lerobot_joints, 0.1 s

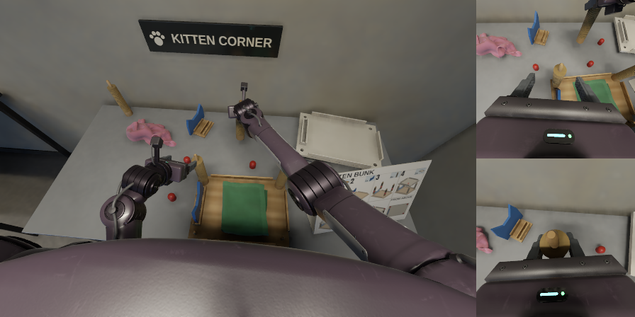R joints 48 -15 -34 29 5 -36 24, 747 59 254, 69 14 -71, 20 -98 0, 43. L joints -28 -9 16 130 -32 -55 8, 440 234 307, 70 -10 -71, -14 -99 0, 82. Torso joints 940. Base. Camera 124 8 876, 52 5 -85, 10 -100 0
{"right_j1.pos": 47.7, "right_j2.pos": -15.1, "right_j3.pos": -34.0, "right_j4.pos": 29.3, "right_j5.pos": 4.6, "right_j6.pos": -35.9, "right_j7.pos": 24.3, "right_grip.pos": 39, "left_j1.pos": -27.5, "left_j2.pos": -9.2, "left_j3.pos": 15.9, "left_j4.pos": 130.0, "left_j5.pos": -32.4, "left_j6.pos": -54.8, "left_j7.pos": 7.7, "left_grip.pos": 75, "t1.pos": 940.1, "forward.pos": 0.0, "left.pos": 0.0, "turn_left.pos": 0.0}

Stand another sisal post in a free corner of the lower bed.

{"right_j1.pos": 43.7, "right_j2.pos": -12.9, "right_j3.pos": -34.8, "right_j4.pos": 37.0, "right_j5.pos": 5.5, "right_j6.pos": -39.0, "right_j7.pos": 23.5, "right_grip.pos": 31, "left_j1.pos": -27.6, "left_j2.pos": -9.3, "left_j3.pos": 15.9, "left_j4.pos": 130.1, "left_j5.pos": -32.3, "left_j6.pos": -54.8, "left_j7.pos": 7.6, "left_grip.pos": 75, "t1.pos": 940.2, "forward.pos": 0.0, "left.pos": 0.0, "turn_left.pos": 0.0}
